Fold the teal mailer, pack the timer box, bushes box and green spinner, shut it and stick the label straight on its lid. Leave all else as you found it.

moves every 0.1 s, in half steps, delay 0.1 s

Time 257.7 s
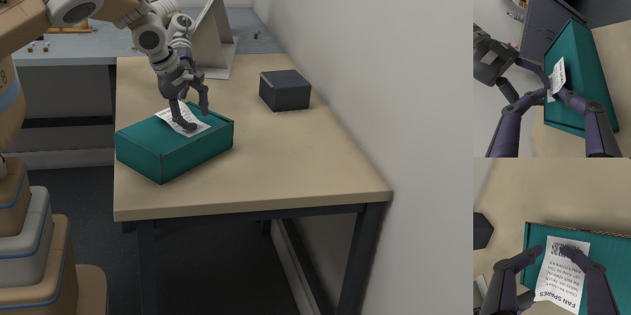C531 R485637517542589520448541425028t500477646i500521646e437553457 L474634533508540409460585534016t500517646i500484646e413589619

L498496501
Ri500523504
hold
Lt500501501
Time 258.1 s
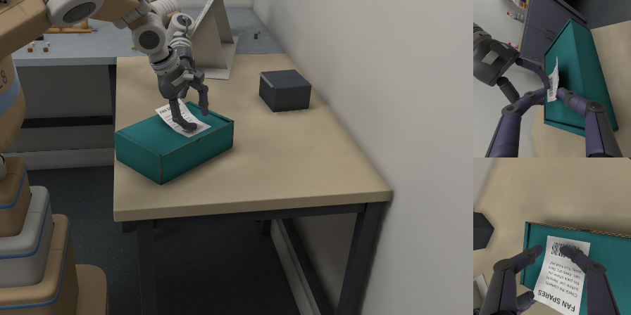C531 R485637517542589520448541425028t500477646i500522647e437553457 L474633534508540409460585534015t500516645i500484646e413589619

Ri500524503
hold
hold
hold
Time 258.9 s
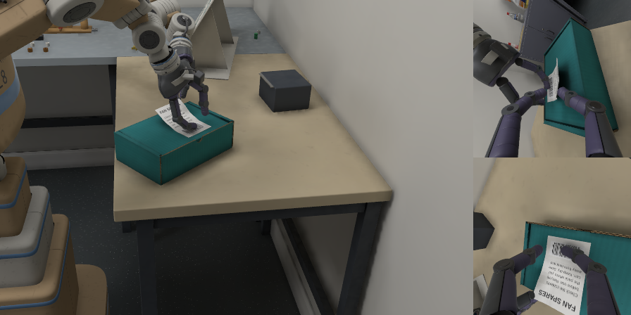C531 R486637517542589520448541425029t500477646i500522646e437553457 L474633534508540409460585534016t500517646i500484646e413589619

Ri500525503
hold
L495496505
L487490513
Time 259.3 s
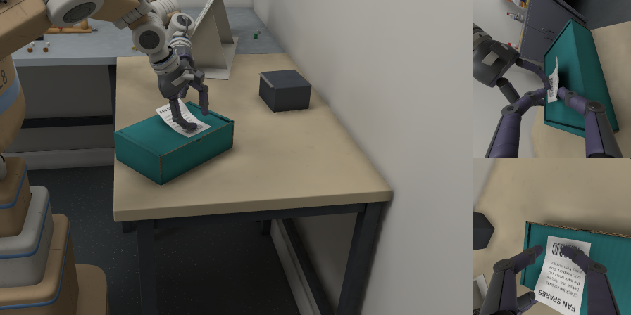C531 R486637517542589520448541425029t500477646i500522646e437553457 L474633533508540409460585534016t500517646i500484646e413589619

L479484526500498500500e479484526
L475480537500492500500
L476480539500486498500
L481482535500482492500
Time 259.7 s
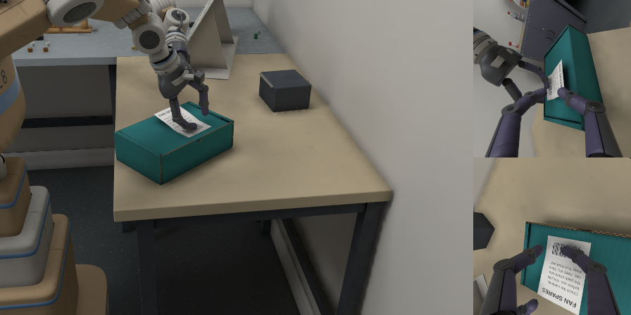C531 R486637517542589520448541425029t500477646i500523646e437553457 L471631539511540409459585533016t500517646i500484646e409586626

R497504495 L481482535502476484500
R498490491i500525503 L479480542501468478500
R484484500 L478476548502464474500
R456488518 L476476548502462474500
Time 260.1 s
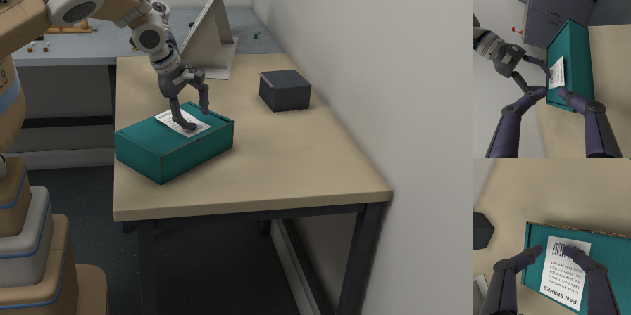C531 R486636517542589520448541425035t500477646i500528648e436552456 L467628548531539413463589527016t500517646i500484646e397585637

R449502525i500511501 L476476548500462473500
R465520516i500504501 L478478548500462473500
R484528506i500501501 L481480543502466476500
Ri500501501 L485484536501470480500
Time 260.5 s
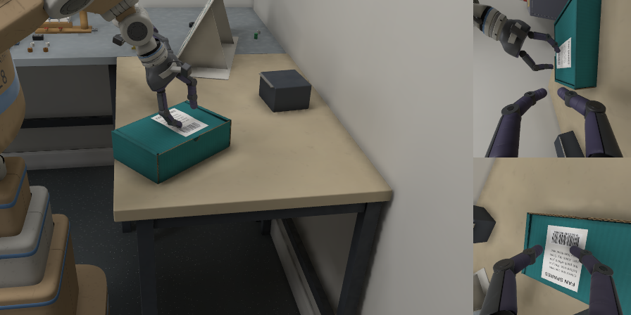C531 R478635520542589519448541425042t500477646i500535648e435551459 L464623558560531426474595519016t500517646i500484646e381588647

R500512502i500504502 L492490523499482487500
R499498506i500504503 L498494510499492496500
R486490517i500503503
R461492534i500501502
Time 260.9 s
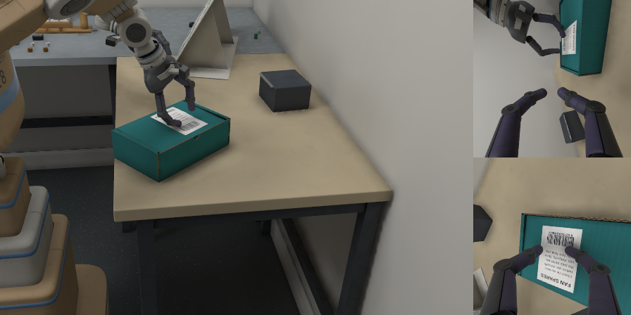C531 R478636520541589518448540424036t500477646i500529647e435551460 L462621564573524436481597516016t500517646i500484646e374591650

R454500536i500499500
R470514522i500497499
R486520505502500500500i500497499
R496516499i500499500
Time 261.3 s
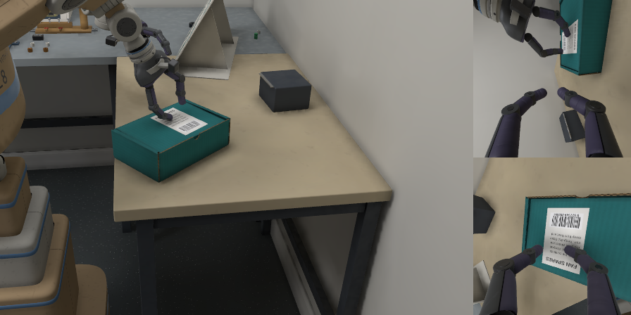C531 R471636527542589519448541425033t500477646i500526648e433551465 L462620565573524436481597516016t500517646i500484646e373590650

R498504500e499500504 L499500498
R496490499
R488484489i500505502
R479484474i500504501
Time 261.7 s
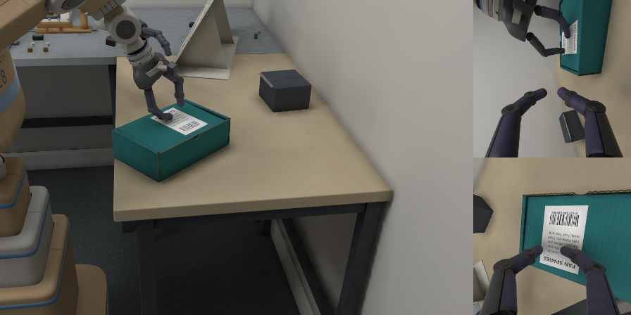C531 R470637527541589519448540425029t500477646i500522647e432550465 L462621565573525436481597516016t500517646i500484646e373591650

R476498470i500500499
R484514480i500498499
R494520492
R497512497
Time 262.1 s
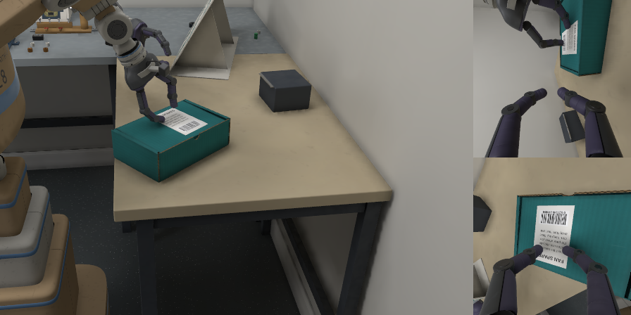C531 R467636523542589520448541425031t500477646i500525647e433549461 L462621564573525436481597516016t500517646i500484646e373590650

R499500498
R501488496i500505502
R516482485
R537484466
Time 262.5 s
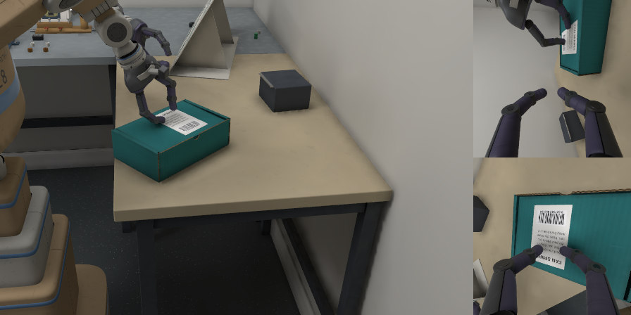C531 R467637522541589520448541425028t500477646i500521646e433549460 L462621565573525436481597516016t500517646i500484646e373591650

R540498462i500501500
R525516475i500499500
R507520489
R499510496
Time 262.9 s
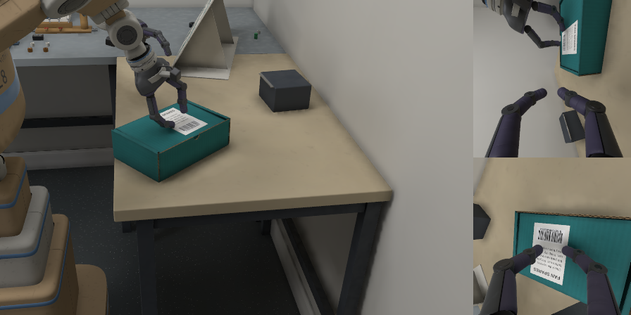C531 R473636517541589520448541425031t500477646i500524647e435550455 L462621564573525436481597516016t500517646i500484646e373590650

R500500500i500503501
R503486503i500505502
R518480521i500505502
R541482551
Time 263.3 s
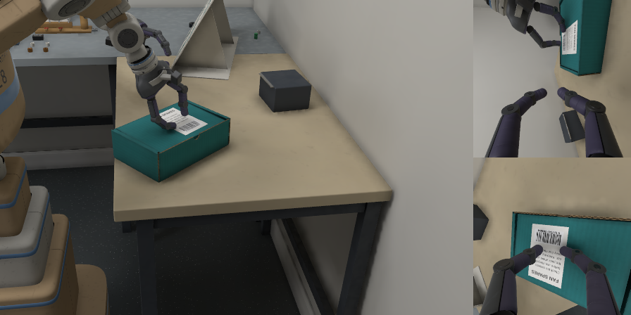C531 R474637516541589520448541425028t500477646i500521646e435550455 L462621564573525436481597516016t500517646i500484646e373591650

R546498556i500501500
R527516533i500499500
R508520510
hold
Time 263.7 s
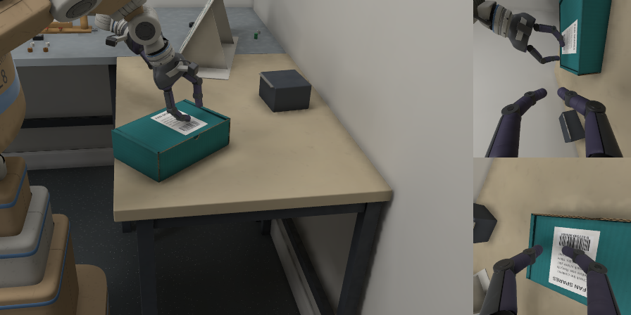C531 R482637526541589519448540425030t500477646i500523647e435554464 L462621565573525436481597516016t500517646i500484646e373590650

R498500500i500503501
R495486503i500505502
R482480514i500505502
R460482529
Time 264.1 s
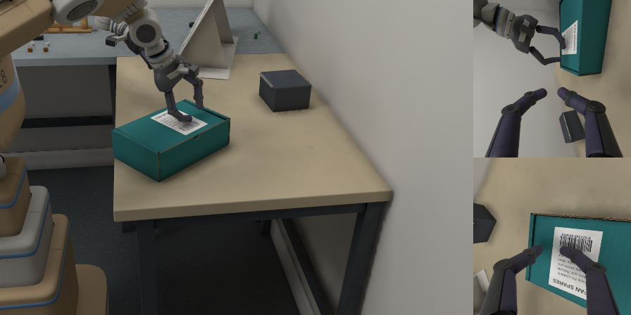C531 R482637526541589520448540425028t500477646i500522646e435554464 L462621564573525436481597516016t500517646i500484646e373591650

R456498530i500500499e482496533
R471514518i500499499 Le504494499
R488518505
R496510499 L501496496
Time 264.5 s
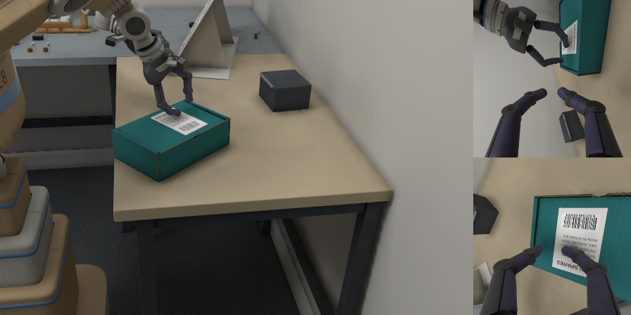C531 R475637532542589519448541425030t500477646i500523646e432553469 L462621565573525436481597516016t500517646i500484646e373590650

R498496500
R498474500i500505502
R497452489i500505502
R490434465i500501501
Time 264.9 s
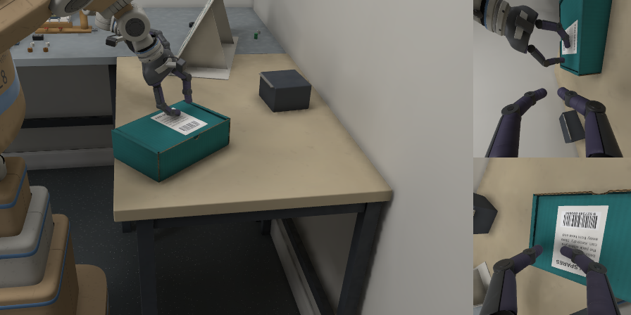C531 R475636532541589520448541425029t500477646i500522646e432552469 L462621564573525436481597516016t500517646i500484646e374590650

R489442460
R494468476
hold
hold
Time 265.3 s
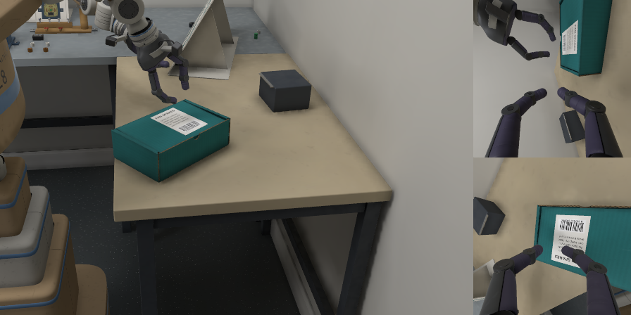C531 R473626526542589520448541425030t500477646i500523647e430546462 L462620564573525436481597516016t500517646i500484646e374590650

hold
R493522529
R490544557
R492548551
